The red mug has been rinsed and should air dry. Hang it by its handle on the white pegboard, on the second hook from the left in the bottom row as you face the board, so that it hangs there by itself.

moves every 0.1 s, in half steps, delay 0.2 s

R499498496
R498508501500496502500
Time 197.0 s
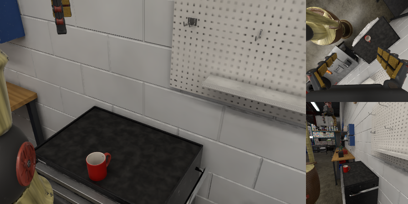C532 R449554417500600499472501596132e456503314

R496524509497490503500
R493550521493482504500
R492576533488476506500
R492596543486470507500
R493604548486466509500
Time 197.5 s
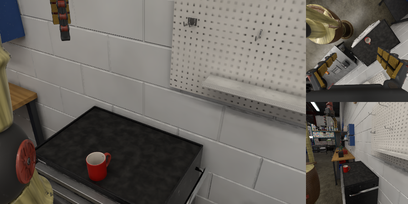C532 R448561420497600496464503593132e456503317

R493606546488464509500
R492604543488464509500
R492604541488464509500
R492604543488464509500
R493606546488466509500
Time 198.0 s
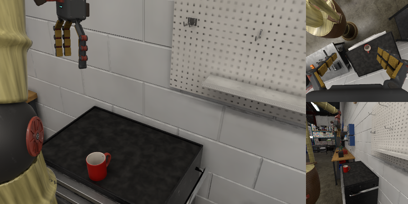C532 R446588433493598481437511577132e455506338

R495606546488466509500
R495606546488466507500
R495606546488466507472
R496606544488466507500
R496606544489466510500
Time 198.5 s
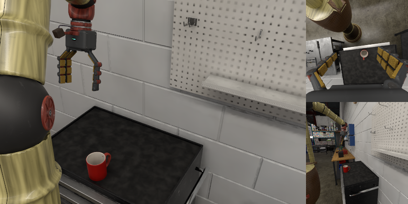C532 R445615445493594467416513553132e454516364

R496606544489466510500
R498606545489466510500
R498606545488466507500
R499606547488468507500
R499606547490468508500
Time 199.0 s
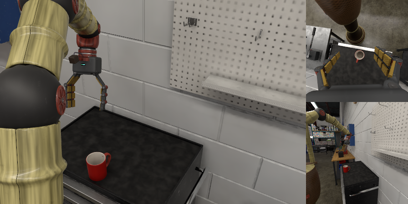C532 R445643457497589454403510524112e452534390

R502606546490468508500
R504604544490468508500
R505602542490470506500
R504586538492474506500
R504568528495480505500
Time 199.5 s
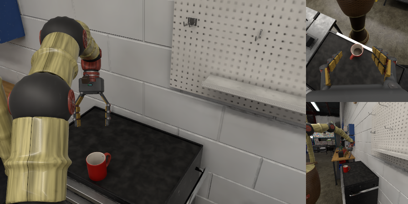C532 R445670470505583444400503496104e449561412

R502540517500488502500
hold
R499496498
hold
R499496498500500500500
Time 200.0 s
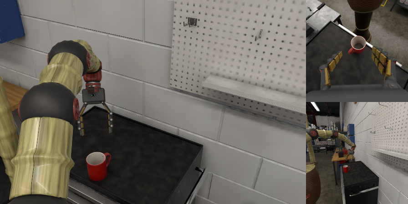C532 R446683476510581442401500483104e448579420

hold
R499498498
hold
hold
R497492493
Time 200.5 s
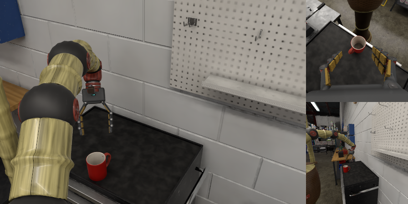C532 R446683476510581442401500483104e448579421

R498492491
R497492493
hold
hold
hold
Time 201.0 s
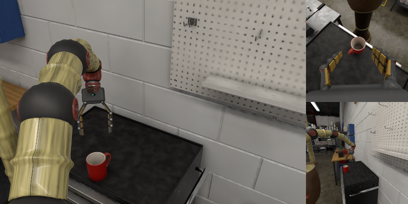C532 R446682475510581442401500483104e448578420

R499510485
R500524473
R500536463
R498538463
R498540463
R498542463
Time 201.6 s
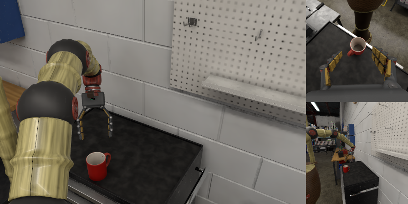C532 R446687471510581442401500483104e448578419

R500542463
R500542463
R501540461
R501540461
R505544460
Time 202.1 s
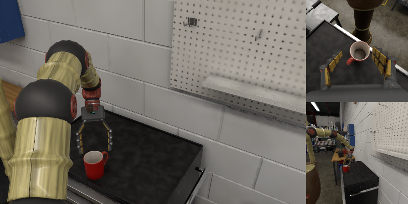C532 R447698463510581442401500483105e447578418

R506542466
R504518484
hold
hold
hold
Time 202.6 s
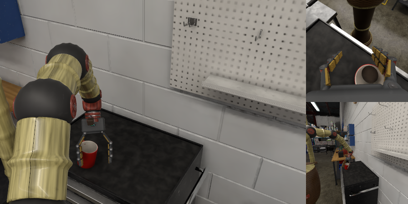C532 R447707456510581442401500483104e448580418

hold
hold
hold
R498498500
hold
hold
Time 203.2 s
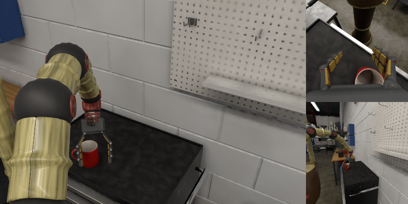C532 R447707456510581442401500483104e447580417

hold
R499480498500502500500
R500462500502504500500
R501438506502510500500
R500428510502516500500
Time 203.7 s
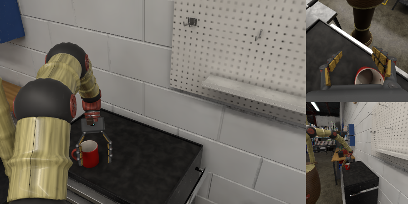C532 R447705456509581442401500484104e447579417

R497438524502526500500
R495462538500532498500
R495486546500536500500
R494498552502536500500
R495504550502538500500
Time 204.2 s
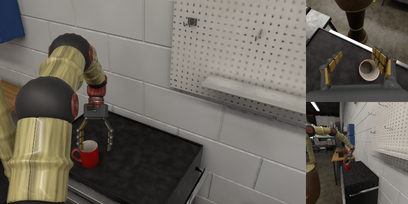C532 R447693463499582443400501503104e451573416

R493502550502538499500
R493502548504536499500
R493500550504536499500
R493502548504536501500
R494502544504534501500
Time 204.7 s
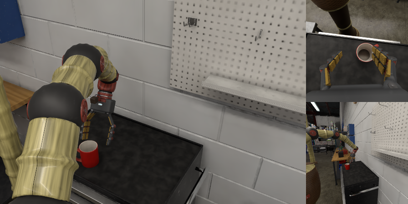C532 R445694477481583447406501535104e457581421

R496502536504526501500
R496500526502520500500
R495498511
R498496501502504500500
hold
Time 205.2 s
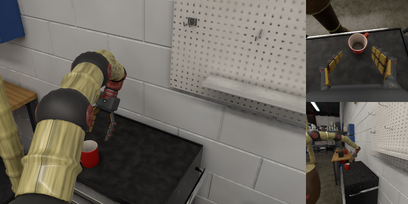C532 R444695487470584454417501556104e461588423

hold
hold
hold
R493512488
R484526480
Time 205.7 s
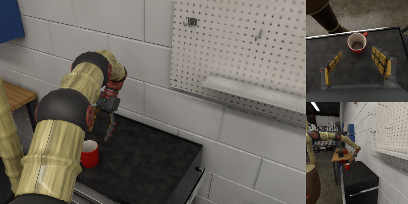C532 R444695487469584455417500556104e461588423

R480540471
R478542470
R479546468
R480546471500498500500
R480546471
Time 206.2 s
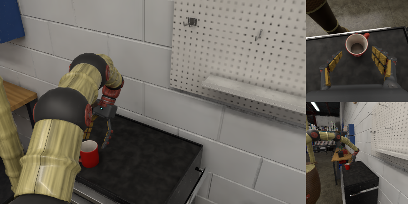C532 R441703482469584455417500556104e460589423

R480546473
R482540473
R485530478
R489516485
hold
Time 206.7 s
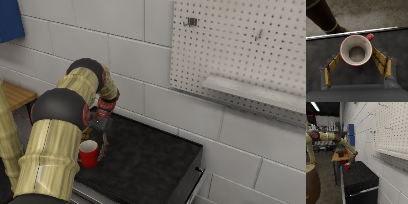C532 R436715476470584454417500555104e457593423

hold
hold
hold
R500498498502500499462
R502500500
R502498499500500500500
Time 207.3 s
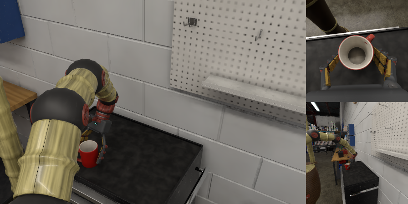C532 R435717475470584454417500555104e457593423

R500498498
hold
hold
hold
hold
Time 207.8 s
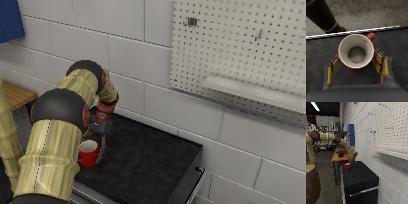C532 R436718476470584455417500555087e457594423

hold
R499478496500500500490
R501456496500498500490
R509426496500494500500
R521410490498488501500
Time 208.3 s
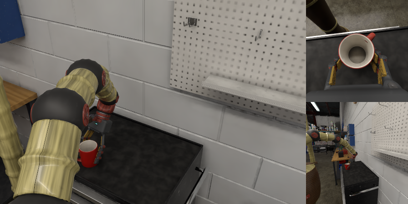C532 R436716475470584454417500555076e457593423

R540406487493478503500
R555414484489468502500
R566422482489462504500
R568426483489460504500
R568428481487460503500
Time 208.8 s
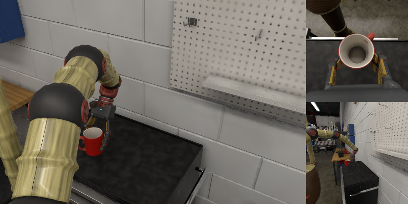C532 R445696473477582447408501540076e459582421

R568426481487460501500
R566428480489460502500
R568424483489460502500
R568426481487460501500
R570426483487460501500
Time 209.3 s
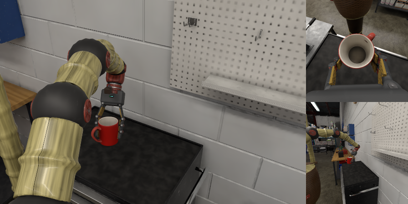C532 R462679470495576435400499507076e461577420

R570426483489460502500
R570426483489460502500
R570426483487460503500
R570426483487460501500
R569426485489460502500
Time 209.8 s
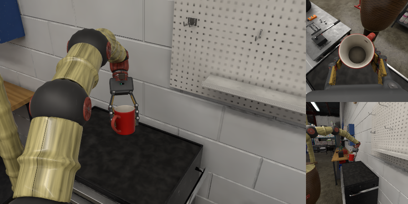C532 R479662466516570430404496474076e463570418

R569426485489460502500
R569424485489460502500
R569426485487460501500
R569426485489460502500
R569428487489460504500
